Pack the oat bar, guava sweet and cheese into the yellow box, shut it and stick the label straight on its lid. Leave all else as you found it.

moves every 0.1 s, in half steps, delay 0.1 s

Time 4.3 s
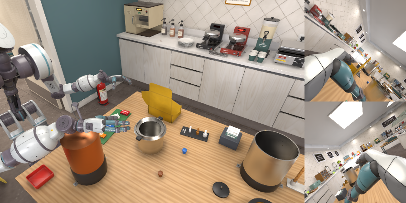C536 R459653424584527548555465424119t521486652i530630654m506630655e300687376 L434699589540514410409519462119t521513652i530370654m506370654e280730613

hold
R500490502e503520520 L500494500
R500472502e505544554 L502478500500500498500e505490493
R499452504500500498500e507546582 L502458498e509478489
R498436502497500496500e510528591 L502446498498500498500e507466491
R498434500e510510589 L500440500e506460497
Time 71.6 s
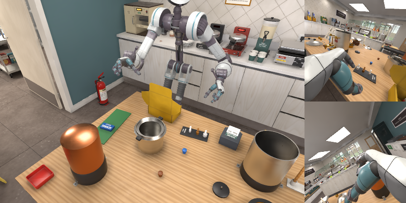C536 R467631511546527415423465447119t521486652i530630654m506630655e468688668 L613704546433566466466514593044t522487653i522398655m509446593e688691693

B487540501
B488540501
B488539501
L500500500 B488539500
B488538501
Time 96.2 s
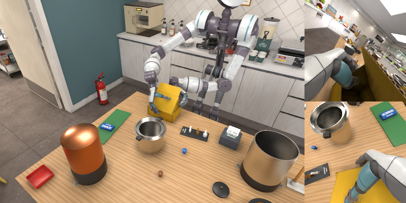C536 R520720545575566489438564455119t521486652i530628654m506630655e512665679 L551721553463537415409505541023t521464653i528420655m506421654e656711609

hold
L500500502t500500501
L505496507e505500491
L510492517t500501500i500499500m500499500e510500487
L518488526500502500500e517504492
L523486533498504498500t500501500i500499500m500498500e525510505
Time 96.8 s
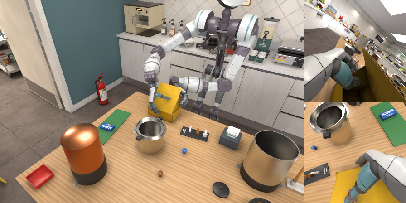C536 R520720545575566490438564455119t521486652i530628654m506630655e512665678 L552720555463537415409505542025t521465653i530419654m506419654e658711607

L527486539495510495500m500499500e541520517
L529486536493518491500e558526525
L530490528488528485500e580530524
L529492518483536480500e595528519
Rt499501500 L528498514479542477500e607520498
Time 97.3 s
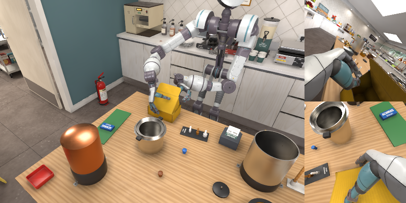C536 R520720545575566489438564455119t521486652i530628654m506630655e512665678 L559717564451535421420518558027t521466653i530418654m506418654e675717612

L528496512477544477500e608504461
L526496511476544475500e604490434
L522494513476544475500e597480424
L520490515474544473500
L515484520472540471500
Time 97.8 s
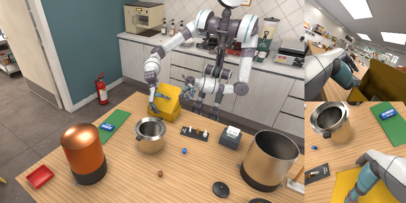C536 R520720545575565490438564455119t521485651i530628654m506630655e512665678 L564715569432534435450544575027t521466653i530418654m506418654e700715597

L507476525472536469500
Rt500502501 L498468533471532468500e538466436
L485458538471524464500e511472446
L470446544470516460500e479482462
L453434553470508458500e445492481
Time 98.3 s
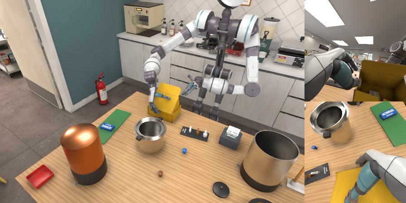C536 R520720545575565490438564455119t522486652i530628654m506630655e512665678 L563705578428542444492574566027t521466653i530418655m506418654e706708584

L440428552470504458500e422496488
L434430547472504459500e410492490
L434440535475504463500t500499500e414488489
L444456520480506472500t500495499i500502499m500501499e431484485
L456476506485506482500t500498500i500502500m500502500
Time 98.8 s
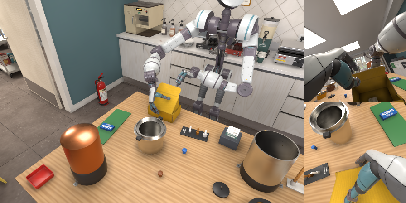C536 R520720545575565490438564455119t522487652i530628654m506630655e512664678 L549690589441549436519586548027t521465653i530418654m506418654e685706581

Rt499501500 L473492496493504491500t500497499m500501500
L485498492497502496500t501492498i500505499m500503499
Rt498501500 L495504495t500501500i500501500m500501500
L500502498500502500500t500499500i500501500m500501500
Lt500495499i500503499m500502500
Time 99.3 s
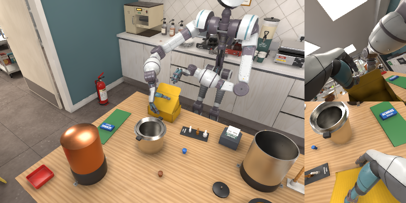C536 R520720545575565490438564455119t522487652i530628654m506630655e512665678 L544689588443550434526586543018t522460652i530422654m506421654e682705580

Lt500503501i500498501m500500501
Rt499501499 Lt500504501i500498501
hold
hold
Rt498502500
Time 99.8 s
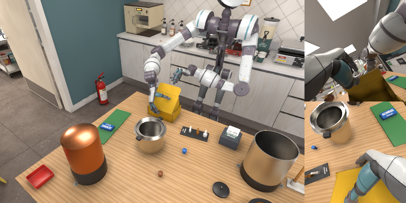C536 R520720545575565490438564455119t522486651i530628654m506630655e512665678 L544689588443550435526586543022t521463653i530421655m506421655e682705579

Rt498504501
Rt499505501
Rt499506501
hold
Rt498503501
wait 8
Rt498502500
hold
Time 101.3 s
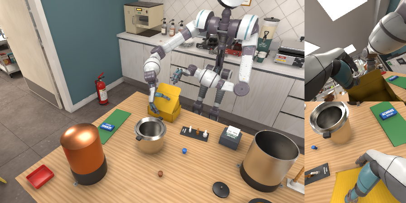C536 R520720545575565490438564455117t522492652i530628654m506630655e512665678 L544689588443550435526586543022t521463653i530421655m506421655e682705579

hold
Rt498503500
Rt498503501
Rt498502500
Rt498500500
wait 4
Rt498501500
hold
Rt498502500
Rt498502501 L496502497
L493504493t500499500i500501500m500501500
L488506487
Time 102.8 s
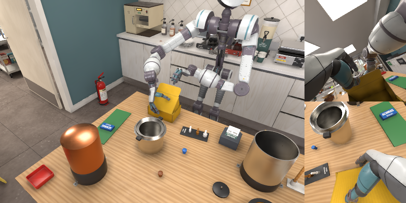C536 R520720545575565490438564455117t522492653i530628654m506630655e512665678 L543689587443550435526586543022t521463653i530421655m506421655e682705579

Rt498500499 L488506485i500502500m500502500
L486506484t500499500
L486508484t500494499i500505499m500503499e493492491
Rt498502500 L488508485t500498500i500503500m500503500
L490508489t500496500i500503500m500504500
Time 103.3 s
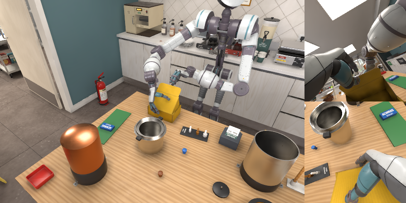C536 R520720545575565490438564455117t522491652i530628654m506630655e512664678 L540691583443550435526587543014t522459653i529425654m506424654e680703578

Rt499502501 L495508495t500497499i500503499m500502499
Rt499502501 L497504496t500501501i500501500m500501500
Lt500501500
Lt500496499i500503499m500502499
Lt500499500i500501500m500501500
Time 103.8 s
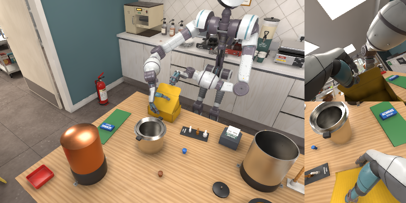C536 R520720545575565490438564455117t522492653i530628654m506630655e512665678 L539692582443550435526586543009t522457652i529428654m506427654e680703578

Rt499501500 Lt500497500i500504500m500504500
Lt500498501m500504501
Rt499500499 Lt500497500i500504500m500505500
Lt500496500i500505500m500505500
Lt499496500m500505500
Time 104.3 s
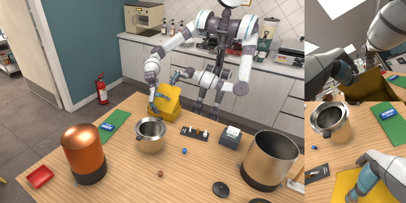C536 R520720545575565490438564455117t522491652i530628654m506630655e512665678 L539692582443550435526586543001t522454653i529432655m506432655e680703578

Li500504500
L498502500498500500500t500496500
L500504502494500503500t501495498i500504498m500502498
L501508504491502507500
L503514504485502510500t501494498i500505498m500503499
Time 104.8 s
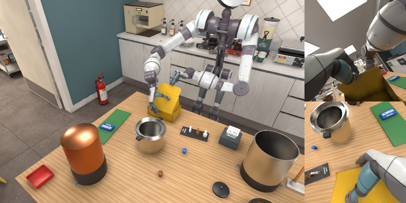C536 R520720545575566490438564455118t522491651i530628654m506630655e512665678 L539692583441546433524588540000t521450653i530435654m506436654e681703578

L505522505478502513500i500505499
L507532509472502518500e506500499
L508540511470502518500
Rt500496500 L506542511470502518500
Rt500495500 L505542509472502518500
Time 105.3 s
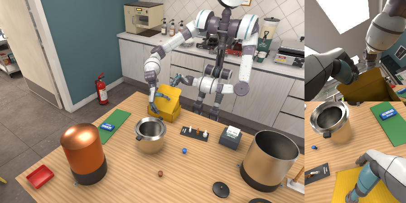C536 R520720545575566489437564455118t521491652i530628654m506631654e512665679 L541699585436520426511598517000t521450653i530436655m506437654e682704579

L503542508474502516500
L500542502481500511500
Rm500498500 L498542498491500505500e485502506
Rm499496500 L497540494502500500500
Rm498494501 L494534489511500494500
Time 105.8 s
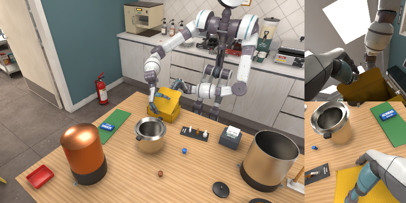C536 R520720545574566489437563454119t521487652i530628654m508636653e512665679 L542708587434505425503600504000t521450653i530436655m505436654e679705581

Rm497491502 L492530485520500487500
Rm496489503 L489526479526498484500
Rm496487503 L485526476530498482500
Rm495484503 L482528472530498482500
Rm495482503 L480526468528498484500e502498498
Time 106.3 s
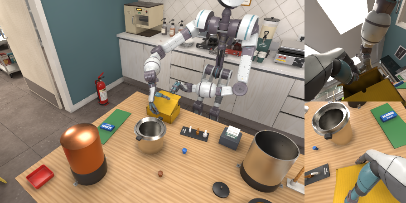C536 R520720545574566489437562453119t521487652i530628654m508636653e512665679 L540716584437530428516595525000t521451653i530437655m505436654e682707584

Rm495483503 L480522468526500484500
Rm497486502 L478516471524500485500
L478510471522498487500t501494498m500501500
Rm500492501 L478504475519498489500t501493498m500499500
Rm500495500 L482500474515498490500t501493498i500505498m500499500
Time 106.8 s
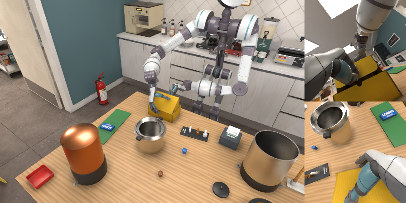C536 R520720545574566489437563455119t521487652i530628654m503625655e512665679 L535721577443551435526586544000t521450653i530437655m506439653e681706583

Rm501496500 L485500478511500492500t501492498
Rm501498500 L490498483507500495500t502491497i500506498e492492489
Rm501498500 L495500491t502490497m500501500
Rm500499500 L497502494t502489496i499507497
Rm500499500 Lt502491497i499506497
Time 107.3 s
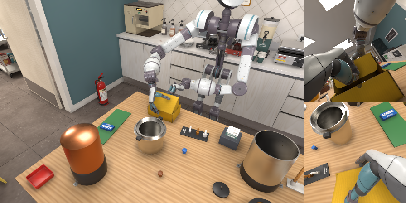C536 R520720545575566489437564455119t521487652i530628654m505627655e512665679 L532720574446557438530582549000t521449653i530437654m506439653e679705582

Rm500499500 Lt501499500i500501500m500498501
Rm501500500 Li500501500
Lt501499499
Rm500500501 Li500501499
Rm499500500
Rm499500500
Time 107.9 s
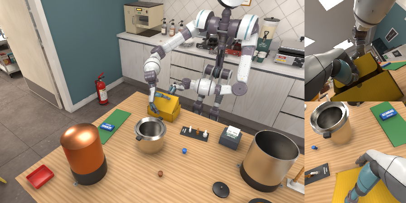C536 R520720545575566489437564455119t521487652i530628654m506629655e512665679 L532720574446557438530582549000t521450652i530436654m506438653e679705582

Rm499500500
Rm499500500
Rm499501500
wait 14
Rm500500499
hold
hold
hold
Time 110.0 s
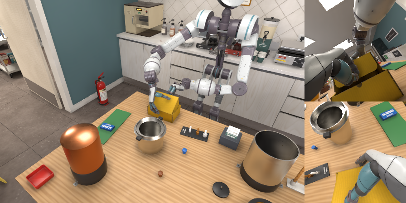C536 R520720545575566489438564455119t521487652i530628654m506631654e512665679 L533721574446557438530582549000t521450652i531436654m506438653e679705582

hold
Rm500500501
R502502502498500502500
R502502502496502503500 L500504500
R503504504493502505500 L500506502
R505506505487504508500m499499500 L503508504
R507508509483504510500 L503508506t501497500i499502499
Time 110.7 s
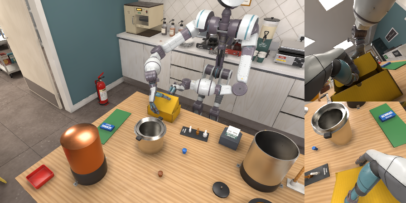C536 R521721546571568483434557452119t522486651i530628654m506631654e512666683 L533722574446557438530582549000t521450652i530436654m506438653e679706582

R510512511482504513500m500499500 L506506511
R512512511480506513500t499500500 L510504517t501498500
R512512511480506513500 L513502522i500502500
R509512509480506513500 L518500528
R509512507478506513500t498502500e504514546 L521496536e513506506
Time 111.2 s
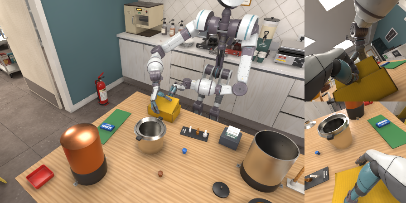C536 R522723547563571470427543447119t522485651i530628654m506630654e513670694 L536723579446557438530582549000t521450653i530435655m506437654e682707585

R509516509478508513500 L529494534e519506504
R509514507478508515500 L536492527i500502499e526504501
R511516505478508513500t499503500 L550494509496502503500t501499499i500500499m500498500
R509514505478506513500 L564496483495502505500t500501500i500498500m500497500
R509516505481506511500t499504500 L581504455493504505500t500505500i500493500m500493500e586482462
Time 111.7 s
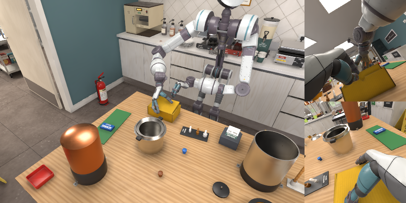C536 R524726549553571453420524445119t522487651i530628654m506630654e516675705 L547721583444555438529583547000t521450653i530435654m506435654e692708583

R506512501485506508500t499505501 L592508435491504507500t501502501i500497500m500496501e598470450
R504510499489504506500 L599508424491504507500t501505501i500495500m500494501e604462448
R504508499493502505500 L601510424493502505500t501502500i500498500m500497500e607458453
R502506502 L601508424495502505500t500505500i500495500m500495500e603452458
L601506426494502503500t500501500i500499500m500499500e602446462
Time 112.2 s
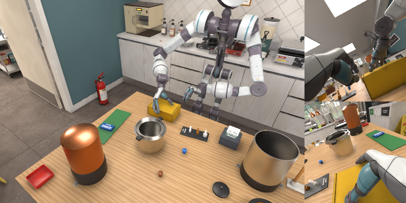C536 R525728549549569446418516445119t522490652i530628654m506631654e519679708 L572722565440548436526588541007t522456653i530429654m506428654e718698570

R500496498 L603506424496502503500t500504500i500496500m500497500e600444466
R500486498t498506501i500498500m499495500 L603506426t500501500i500499500m500499500e597442473
R496470497498500500500t499502501i500501500m499497501 L603506424498500500500t500505500i500495500m500495500e592438476
R488454498496496501500t500500501i500499500m500494500 L601504424496500501500t500501500i500499500m500499500e586434480
R480448503496490503500t501497501i500503499m500499500 L601508424t500504500i500496500m500496500e580434483
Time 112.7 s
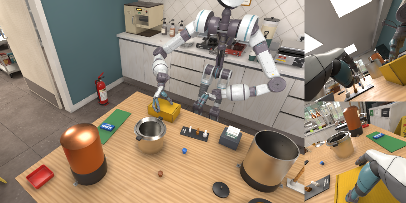C536 R523721548549568446419514444112t521492653i530623655m505626655e517677708 L602724543438545436526589538016t521460653i530424654m506424655e743681563

R473446508496484503500t501501501 L599508422498500502500t500501500i500499500m500499500e575434488
R463446513494478503500i500500499m500498500 L598508420t500505500i500495500m500495500e569436491
R458452516492474503500t500504500i500498499m500495500 L598506420498502502500t500501500i500499500m500499500e564436493
R458468520492476503500t500504500i500495499 L599512422t500504500i500496500m500496500e558440496
R461474521494478503500t500505500i500497498m500494500 L598508420496500503500e550444497
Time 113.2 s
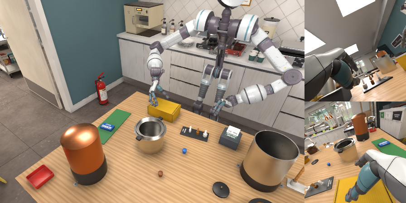C536 R514709552557567453431508428103t522496653i530617657m506621654e508662712 L627726522436543436524590536024t521464653i530420654m506419655e761664561

R465488523496480503500t500504500m500495500 L598508420496500503500e544448498
R470498520496482501500t500505500i500497499m500494500 L594510421e538452499
R472508520496484501500t500507500i500497500m500495500 L585510428498500500500
R474508520496486503500t500504500i500496500m500494500 L572506438496500503500
R474514520496486503500t500503500i500496500m500495500 L553506457
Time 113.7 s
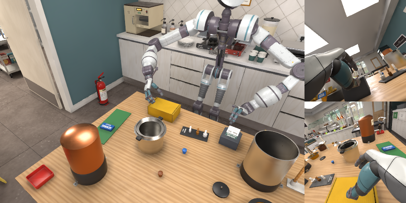C536 R508709558562567459441504419089t522504654i530613655m506614654e505657714 L648727505435540436523591534027t521466653i530418654m506418655e771653561

R476512515494488503500t500503500m500495500 L535504473
R479508511494490503500i500496500m500495500 L516502486
R485506508496492503500t500503500i500496500m500495500
Rt500503500i500496500
R498502500498498500500t500503500
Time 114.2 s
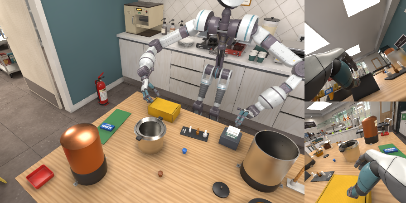C536 R503711560563567462448500415079t522507654i530607655m506606654e507660715 L652728501435540435523591533027t521466653i530418654m506418655e772652561

Rt500503500
Ri500499500m500499500
Rt500499500
Rt500502500i500496500m500496500 L497502496
Rt500505500m500495500 L493504491500502500500
Rt500509500i500496500m500495500 L486506484
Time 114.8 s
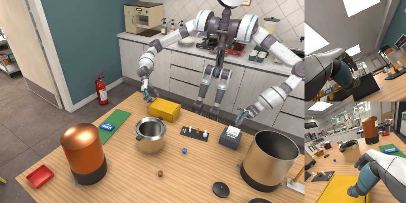C536 R503711560564567461448499414071t522511654i530603655m506602655e507661714 L652728501435540435523591533027t521466653i530418654m506418655e771652561

Rt500510500i500495500m500495500 L481508476500502500500
Rt500509500m500495500 L476510473500502500500
Rt500503500i500494500m500494500 L476508471500502500500
Rt499503500i500495500m500495500 L480504472500502500500
Rt499504500i500494500m500494500 L485502478m500501500
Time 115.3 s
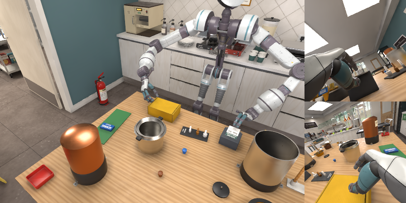C536 R503711560564567461448500414054t522521654i529596655m506595655e507661714 L646730494434539436523592533027t521466653i530418654m506418655e767656559

Rt500508500i500492500m500495500 L490500485
Rt500510500m500494500 L495498493t500498500i500501500m500502500
Rt500511500i500494500m500492500 L497494496t501497500m500501500
Rt500505500i500493500m500494500 L500492500t501494499i499503499m500501499
Rt500505500m500493500 L502492502t500498500i500502500m500503500
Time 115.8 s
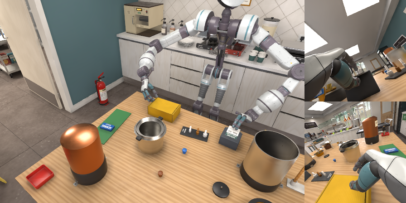C536 R503711560564567461448500414033t521533654i529587655m506585655e507661714 L644729491433540437523592533024t521464653i530419654m506420655e766656558

Rt500505500i500493500m500494500 L503494504t500496500i500504500m500505500
Rt500509500i500494500m500492500 L503494504
Rt500506500i500494500 L503496504t500496500i500504500m500505500
Rt500506500i500493500m500495500 Lt500496500i500504500m500504500e499492496
Rt500506500i500493500m500495500 L500498502i500504500
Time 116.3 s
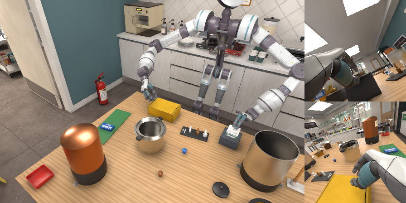C536 R503711560564567461448499414015t522541654i529577655m506576655e507661714 L645728492434540437523591533013t522458653i530424654m506426654e767655558

Rt500506500i500493500m500495500 Lt500499500i500501500m500501500
Rt500506500i500493500m500495500 L500500502t500496499i500502499m500502499
Rt500506499i500493499m500494499 Lt500499500i500502500m500501500
Rm500495499 Lt500498500i500501500
Rm500499500 Lt500501501i500499501
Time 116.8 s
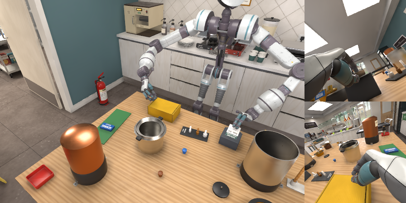C536 R503711560564567461448500414000t522549654i529566655m506568654e507661714 L645728493434540437523592533006t522455653i530428654m506429654e767654558

Rt500506498i500495499m500499500 Lt500501500i500499500
Rt500504499i500496499m500501500 Lt500497499i500502499m500502499
Lt500499500i500501500m500501500
Lt500496500i500503500m500504500
Lm500504501
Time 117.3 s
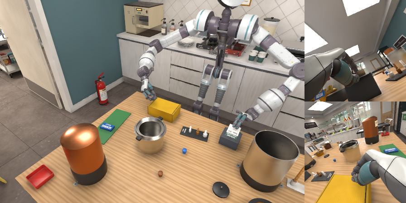C536 R503711560564567461448500414000t521550653i530565655m506567654e507661714 L645728493434540437523592533004t522454653i530429654m506430654e767654558

Rm500499500 Lt500496500i500504500m500505500
Lt499498500i500504500m500504500
Lt499501500i500504500m500501499
L500500500t500499499i499500500m500501499
Lt500495498i500501499m500502499
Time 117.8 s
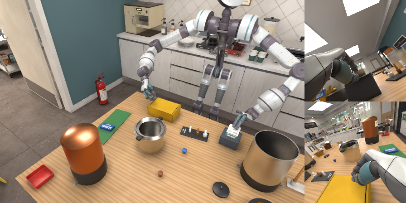C536 R503711560564567461448499414000t521550653i530565655m506566654e507661714 L645728493433540437523592533000t522453654i530433655m506434655e767654558

Lt501490497i500502498m500503499
Lt501490497i500505498
hold
hold
L500494500
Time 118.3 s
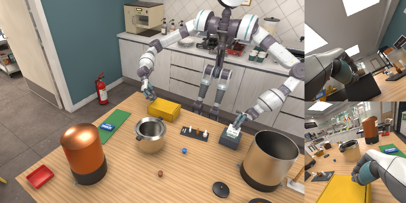C536 R503711560564567461448500414000t521550653i530565655m506566654e507661714 L645728493434540437523591533000t522451653i530434654m505434654e767654558

L500486498
L500474498i500503499
L500460498m501502499
Ri500498499 L500442502
L503430508
